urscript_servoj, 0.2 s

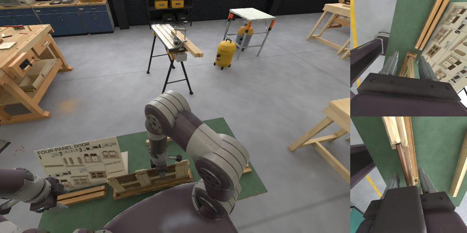R joints -25 12 50 111 3 6 -56, 293 -77 964, 1 1 -100, 98 -19 1, 54. L joints 31 0 38 115 0 27 -121, 299 330 1066, -1 -1 -100, 100 -1 -1, 54. Torso joints 830. Base. Camera 13 -30 1703, 60 -27 -75, -41 -91 0
servoj([-0.4412, 0.2017, 0.8797, 1.9438, 0.0485, 0.1039, -0.9824]) # right
rq_move(108) # right
servoj([0.5348, 0.0024, 0.6590, 2.0124, 0.0053, 0.4769, -2.1196]) # left
rq_move(108) # left
set_torso([0.830])
set_base([0.000, 0.000, 0.0000])

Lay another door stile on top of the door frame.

servoj([-0.4399, 0.1992, 0.8822, 1.9439, 0.0731, 0.1023, -1.0084]) # right
servoj([0.5348, 0.0033, 0.6594, 2.0119, 0.0054, 0.4761, -2.1197]) # left
